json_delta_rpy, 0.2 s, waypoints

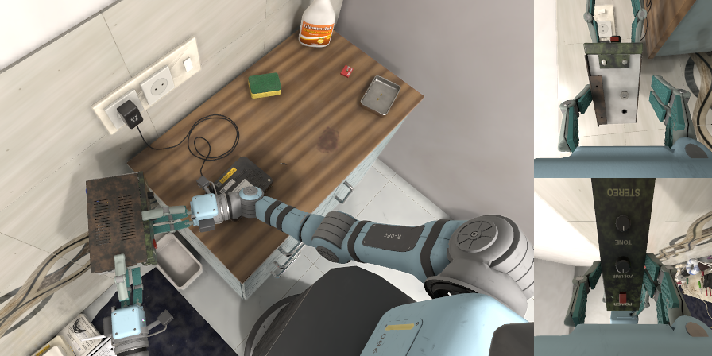R 571 -7 137, 65 76 7, 4 5 -100, 65. L 548 105 132, 76 -64 -4, 2 9 -100, 86. Camera 247 53 952, 20 -34 -92, -80 -59 4

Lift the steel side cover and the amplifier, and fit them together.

{"right": {"position": {"x": -3.2, "y": 1.5, "z": 5.5}, "rotation": {"roll": 1.6, "pitch": -1.2, "yaw": 0.4}, "grip": 0.46}, "left": {"position": {"x": -0.9, "y": -2.2, "z": -0.2}, "rotation": {"roll": 0.5, "pitch": 0.3, "yaw": 0.0}, "grip": 0.71}}
